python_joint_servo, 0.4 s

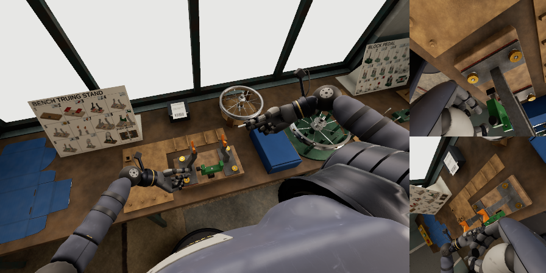R joints -39 58 28 110 117 -67 73, 362 -322 389, 10 100 1, 38 -3 -93, 9, tips 15 36 124, 24 61 125, 5 58 125, -10 43 56, -22 42 51. L joints 23 13 -53 68 82 -60 105, 397 -95 147, -16 -99 -3, 17 -5 98, 9, tips 15 -30 124, 15 -64 126, 7 -44 75, -10 -40 66, -21 -39 59. Torso joints 904. Base. Head -27 57. Camera 113 -32 853, 49 -25 -84, -45 -89 0
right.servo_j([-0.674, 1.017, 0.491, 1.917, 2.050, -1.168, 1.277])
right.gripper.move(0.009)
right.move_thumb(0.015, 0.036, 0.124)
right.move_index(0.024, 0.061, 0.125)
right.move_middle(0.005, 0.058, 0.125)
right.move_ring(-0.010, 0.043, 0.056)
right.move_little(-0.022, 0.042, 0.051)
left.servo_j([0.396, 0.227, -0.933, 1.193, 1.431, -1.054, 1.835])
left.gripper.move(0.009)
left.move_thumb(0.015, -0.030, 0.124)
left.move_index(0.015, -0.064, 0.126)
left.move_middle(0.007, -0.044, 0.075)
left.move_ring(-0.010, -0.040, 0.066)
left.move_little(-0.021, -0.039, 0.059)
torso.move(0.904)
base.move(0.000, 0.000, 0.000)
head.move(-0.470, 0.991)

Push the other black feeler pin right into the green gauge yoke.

right.servo_j([-0.419, 1.028, 0.063, 1.637, 2.050, -1.198, 1.301])
right.gripper.move(0.000)
right.move_thumb(0.017, 0.056, 0.116)
right.move_index(0.022, 0.049, 0.121)
right.move_middle(0.005, 0.049, 0.121)
right.move_ring(-0.011, 0.043, 0.056)
right.move_little(-0.021, 0.041, 0.051)
left.servo_j([0.401, 0.187, -0.946, 1.155, 1.406, -1.035, 1.845])
left.gripper.move(0.008)
left.move_thumb(0.015, -0.029, 0.124)
left.move_ring(-0.010, -0.040, 0.065)
left.move_little(-0.022, -0.040, 0.059)
head.move(-0.468, 0.991)
